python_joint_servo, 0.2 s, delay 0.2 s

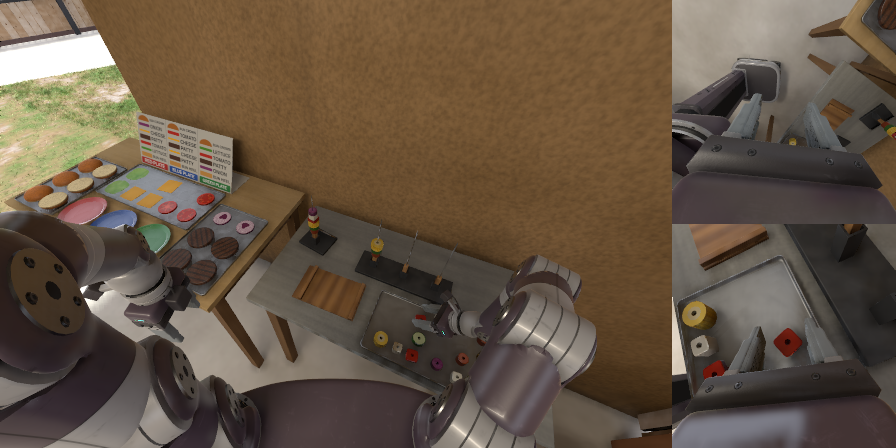R joints 41 59 41 78 88 45 1, 409 -283 44, 45 54 -71, 77 -64 1, 56. L joints 34 2 -14 148 0 44 -129, 245 310 382, 0 0 -100, 100 -9 0, 60. Torso joints 832. Base. Camera 21 0 908, 68 1 -73, 1 -100 0
right.servo_j([0.714, 1.034, 0.723, 1.362, 1.538, 0.781, 0.018])
right.gripper.move(0.056)
left.servo_j([0.586, 0.040, -0.243, 2.576, 0.000, 0.772, -2.249])
left.gripper.move(0.060)
torso.move(0.832)
base.move(0.000, 0.000, 0.000)

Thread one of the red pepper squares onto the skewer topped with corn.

right.servo_j([0.715, 1.104, 0.717, 1.301, 1.540, 0.778, 0.009])
left.servo_j([0.585, 0.040, -0.243, 2.577, 0.000, 0.772, -2.248])
